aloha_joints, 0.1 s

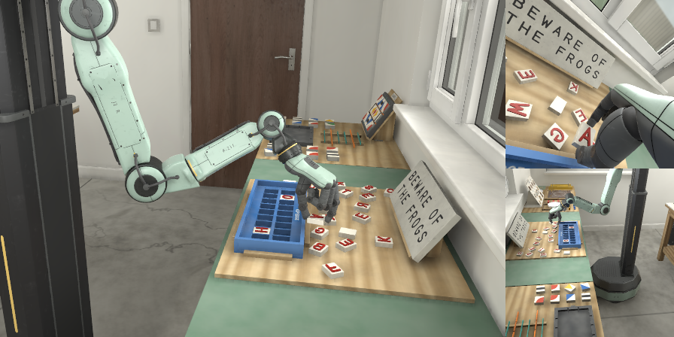R joints -28 10 109 -26 -86 30, 593 179 91, 6 -7 -100, 98 -17 7, 24, tips 19 26 149, 20 84 150, 8 53 77, -13 50 69. Torso joints 639. Base. Camera 721 -967 614, -24 91 -33, 96 27 3
[-0.480, 0.168, 1.910, -0.449, -1.499, 0.528, 0.21, 0.019, 0.026, 0.149, 0.020, 0.084, 0.150, 0.008, 0.053, 0.077, -0.013, 0.050, 0.069, 0.639, 0.000, 0.000, 0.000]

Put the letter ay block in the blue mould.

[-0.573, 0.080, 2.013, -0.436, -1.492, 0.476, 0.08, 0.020, 0.035, 0.147, 0.021, 0.075, 0.148, 0.008, 0.053, 0.077, -0.013, 0.051, 0.068, 0.639, 0.000, 0.000, 0.000]
